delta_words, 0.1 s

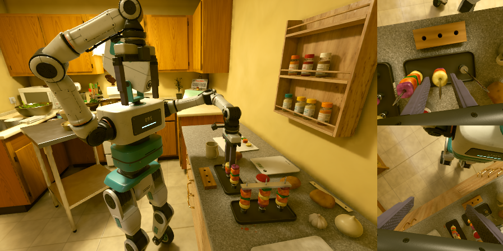R -165 103 587, 0 100 0, 54 0 84, 128. L 200 473 758, 0 100 0, -12 0 99, 50. Base. Camera 1487, -1 33 94, 100 2 0

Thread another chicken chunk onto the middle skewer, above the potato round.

R left 1 L up 46 tipaway 0 B500500500
